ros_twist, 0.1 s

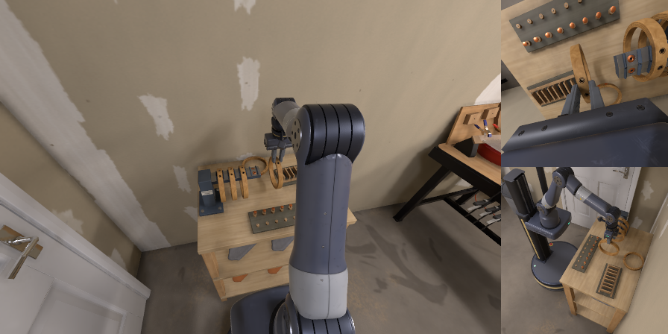R 585 -69 207, 2 -1 -100, -4 100 -1, 19. Base. Head -10 43. Camera 23 139 711, 72 -12 -68, -17 -99 0

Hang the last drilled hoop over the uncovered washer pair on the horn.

twist: {linear: {x: -0.016, y: 0.201, z: -0.003}, angular: {x: 0.00, y: 0.00, z: 0.00}}
gripper: {position: 0.000}
cmd_vel: {linear: {x: 0.000, y: 0.000}, angular: {z: 0.00}}
head: {pan: 0.00, tilt: 0.00}
